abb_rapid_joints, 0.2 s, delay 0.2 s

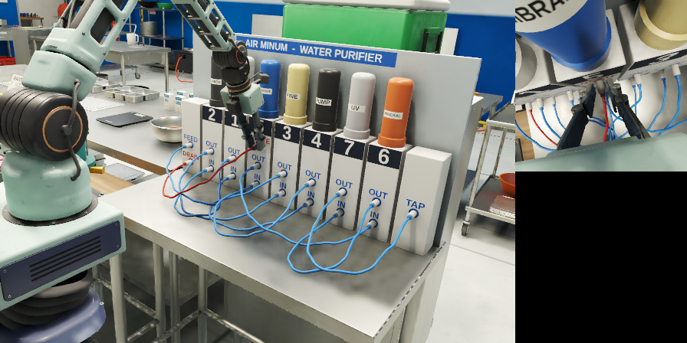R joints -8 35 -3 96 -1 24 6, 667 45 185, 42 0 -91, 0 -100 1, 27. Torso joints 439. Base. Camera -316 -682 563, 76 55 -36, 60 -80 5
MoveAbsJ [-7.6,34.6,-3.4,96.2,-1.4,24.3,6.3], vmax, fine, tool0;
g_MoveTo 26.8;
Set_torso [439.4];
Set_base [0.0,0.0,0.0];

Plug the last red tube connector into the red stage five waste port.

MoveAbsJ [-8.8,24.8,-4.0,103.1,-2.0,27.1,6.9], vmax, fine, tool0;
g_MoveTo 26.6;
Set_base [0.1,0.0,0.0];
